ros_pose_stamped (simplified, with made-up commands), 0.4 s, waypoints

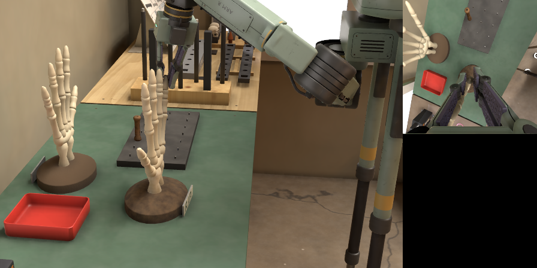R 635 199 1072, 20 -6 -98, -92 -35 -17, 14. Base. Camera 386 1456 1491, 12 -91 -40, -99 -14 1
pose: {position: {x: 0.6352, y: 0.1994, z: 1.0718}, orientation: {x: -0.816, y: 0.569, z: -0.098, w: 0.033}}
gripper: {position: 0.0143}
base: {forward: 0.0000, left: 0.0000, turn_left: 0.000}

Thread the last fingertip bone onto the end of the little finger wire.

pose: {position: {x: 0.6351, y: 0.1994, z: 1.0718}, orientation: {x: -0.815, y: 0.569, z: -0.099, w: 0.033}}
gripper: {position: 0.0297}
base: {forward: 0.0001, left: 0.0000, turn_left: 0.000}
